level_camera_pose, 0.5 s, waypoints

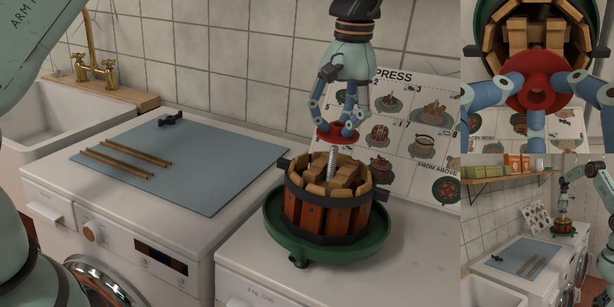R 196 275 640, -1 100 0, -45 -1 89, 28, tips 0 -22 146, 18 11 146, -20 10 146. Base. Camera 523, 1 46 89, 100 -1 0
R549569410499600500455499589028t500500500i500500500m500500500 B500500500

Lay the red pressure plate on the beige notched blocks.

R549571410500600500455500589012t500509496i489493494m512494494
